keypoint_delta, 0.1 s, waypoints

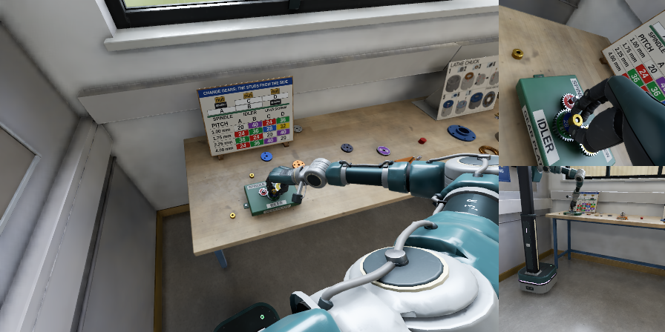R 98 668 411, -8 100 5, -84 -10 54, 11, tips 17 31 124, 26 58 126, 7 57 126, -10 42 56, -22 41 51. Base. Head -25 51. Camera 1600, 0 78 62, 100 0 0

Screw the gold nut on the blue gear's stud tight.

R500502494493499504516502498t502517494i496485494m497486492r500500500l500500500 B500500500
